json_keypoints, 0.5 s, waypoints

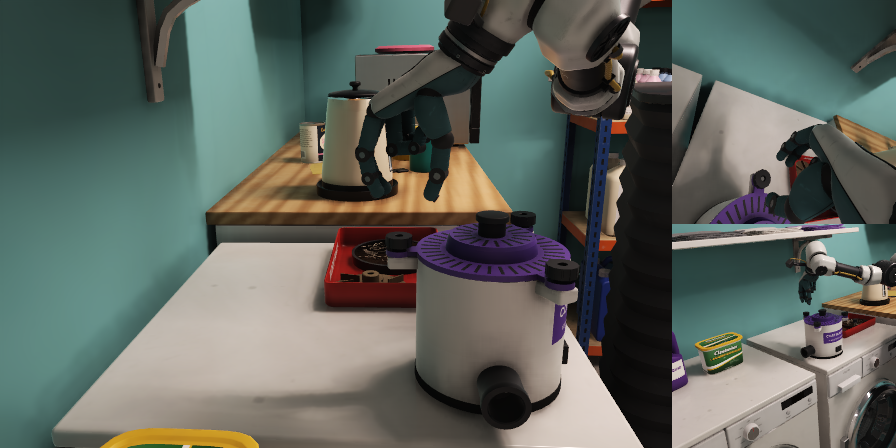R 556 -417 219, 0 1 -100, -16 -99 -1, 41, tips 15 19 125, 24 75 125, 6 75 126, -10 40 66, -22 39 60. Base. Camera 1133 -267 354, -89 -35 -28, -36 93 -3
{"arm": {"points": [555.5, -417.6, 338.7, 560.9, -386.8, 218.9, 550.9, -446.8, 218.5], "thumb": [14.7, 18.8, 124.5], "index": [23.9, 74.6, 125.2], "middle": [6.0, 74.8, 125.6], "ring": [-10.1, 40.3, 66.3], "little": [-21.7, 38.7, 59.5]}, "base": [0.0, 0.0, 0.000]}

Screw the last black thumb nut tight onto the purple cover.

{"arm": {"points": [528.5, -388.4, 386.4, 515.9, -360.1, 266.5, 541.9, -415.4, 266.3], "thumb": [14.8, 18.9, 124.6], "index": [23.9, 74.5, 125.2], "middle": [6.0, 74.6, 125.5], "ring": [-10.3, 40.3, 65.9], "little": [-21.5, 39.2, 59.4]}}
